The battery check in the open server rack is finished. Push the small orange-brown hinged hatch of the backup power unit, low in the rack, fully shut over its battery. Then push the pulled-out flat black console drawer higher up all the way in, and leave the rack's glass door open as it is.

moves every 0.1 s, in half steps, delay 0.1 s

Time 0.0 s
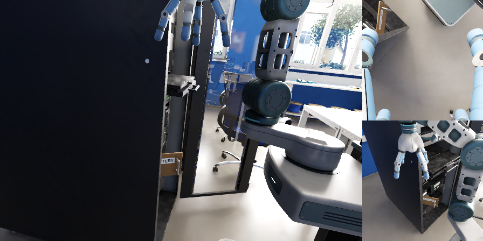C519 R505489391500600500480500402160t500407658i593500658m500593658r407500658e567459402

hold
Rt500508504i496500502m500496502r504500502
Rt500540511i480500508m500480508r520500508
Rt500574507i455500511m500455511r545500511
Rt500596488i444500508m500444508r556500508
Rt500581474i451500502m500451502r549500502
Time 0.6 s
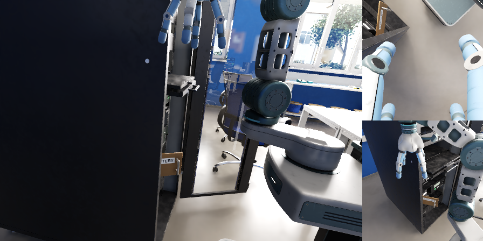C519 R505489391500600500480500402108t500447669i574500665m500574665r426500665e567459402

Rt500547477
Rt500517489i494500500m500494500r506500500
Rt500504497i484500497m500487498r516500497
Rt500495503i439500463m500436465r562500461
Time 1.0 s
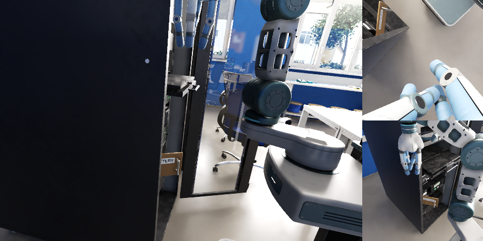C519 R505489391500600500480500402000t500522648i529500668m500534669r471500668e567459402

Rt500477511i424500394m500417397r577500393
Rt500471509i466500358m500447353r533500355
Rt500470508i470500360m500461348r522500351
Rt500474509i473500359m500464349
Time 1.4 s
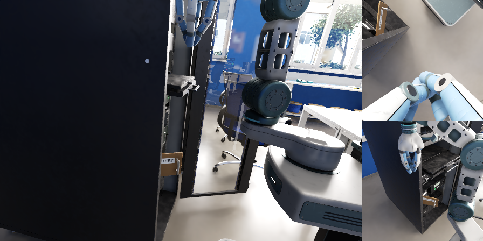C519 R505489391500600500480500402000t500513650i506500660m500519665r494500660e567459402

Rt500478509i475500357m500467351r521500352
Rt500479509i476500357r520500353
Ri477500358m500470354
R498518505499500502500t500477512i478500359r519500354
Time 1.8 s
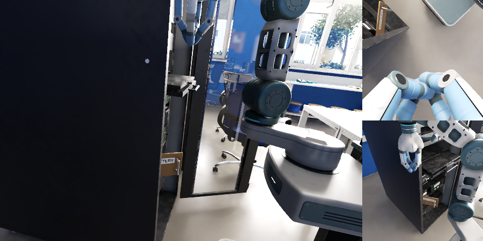C519 R505489391500600500480500402000t500509643i506500657m500514661r494500657e567459402

R493544515498500504500t500477514i479500360r518500356
R491572525499502506500t500473517m500473357r517500357
R489592530499504508500t500475517i480500362
R491602531497510512500i481500363m500474359r516500359
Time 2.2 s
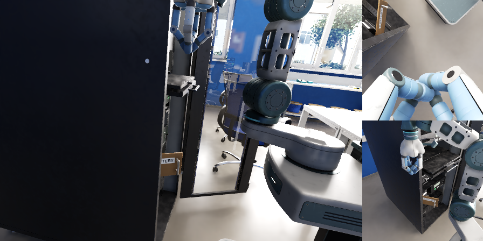C519 R503500394497600500479499402000t500509638i506500653m500513657r494500652e573459406

R491604531496516514500t500474518i482500364r515500360
R494606528496524514500t500473519
R496608524495528511500t500472520m500475360e530500522
R497608523495530511500t500471520m500476361
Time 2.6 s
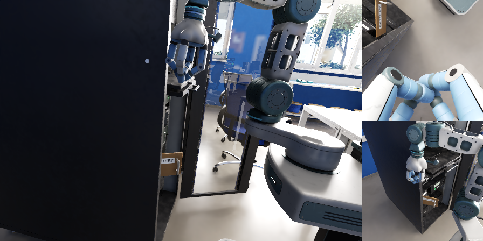C519 R502519400490599498469495405000t500509636i506500650m500512656r494500650e580459410

R498608525492530512500
R498610523492530512500r517500366
R499610522492528512500t500470522r518500367
R502610521492528512500m500477363r514500364
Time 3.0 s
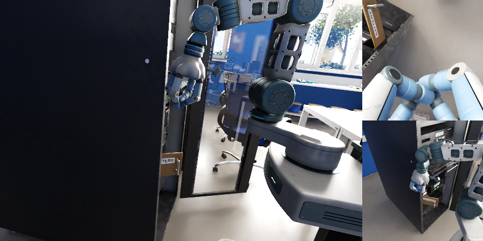C519 R501542404482598497450488414000t500508633i506500647m500511654r494500647e582459413

R504608521491530511500
R504608521491530511500t500470523e460502515
R503610523490530513500i480500373e448510523
R506610525488528512500e437520522
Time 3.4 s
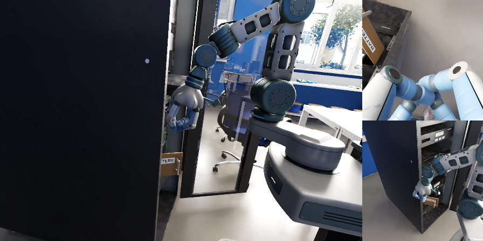C519 R501566409474596496435479427000t500508632i506500645m500511652r494500645e576459414

R505610522488528512500i480500374e431532522
R505610522489528510500e429546521
R506608525489528510500m500475369e430560519
R506608527486528511500m500474369e426572524
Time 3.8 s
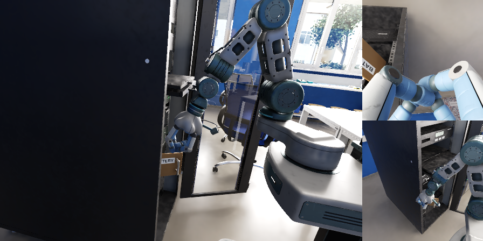C519 R502589414465594495423469444000t500509631i506500644m500511651r494500644e561466419

R505610528486528511500m500478366e424580528
R504608535484528511500m500476366
R506608536484526511500t500470525m500474369
R507604543485526509500m500471370
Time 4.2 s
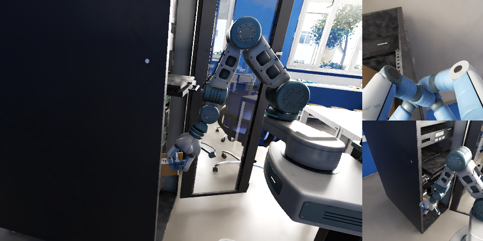C519 R503611420458590493417458464000t500509630i506500643m500511650r494500643e546482425

R507598549487524510500m500477366
R508576561490520509500m500475369
R511552568494512508500m500474369
R511528573499506506500m500478366
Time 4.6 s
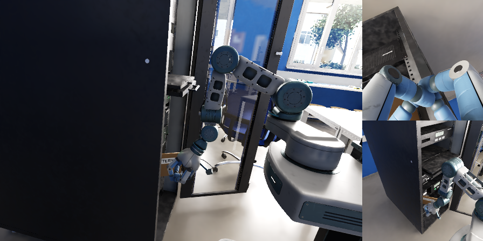C519 R504632431450586493415450483000t500509630i506500643m500511650r494500643e542505442

R512512576504502506500m500476366
R505504581509500509500m500474369
R501502586515496511500m500471370
R491502590522494514500m500477366
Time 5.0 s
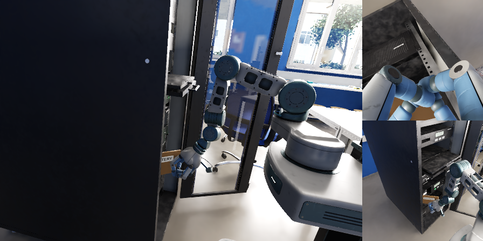C519 R506635446446584497417447483000t500509630i506500643m500511650r494500643e549509451

R481500597527496519500m500475369
R470500596529496519500m500474369
R461500592531496518500m500477366
R457502577529496517500m500476366e517538512
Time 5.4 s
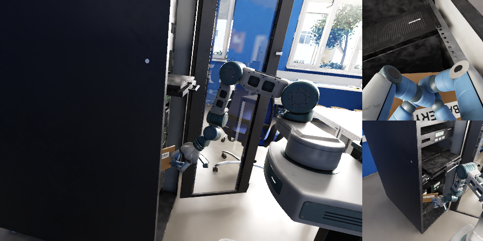C519 R502635466437577509425441470000t500509630i506500643m500511650r494500643e556515459

R458502560524496515500m500474369
R459500547519498511500m500471370
R457500542516498509500m500477366
R459500534514498508500m500475369
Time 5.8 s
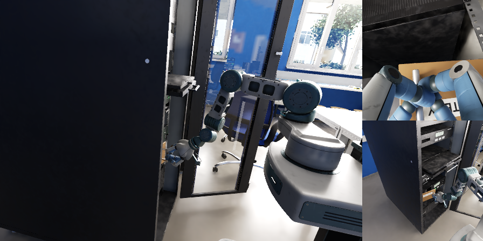C519 R494635480429567520432441457000t500509630i506500643m500511650r494500643e558522461

R465500528511500505500m500474369
R475500517507500503500m500471370
R487500510m500477366
Ri481500376m500476367
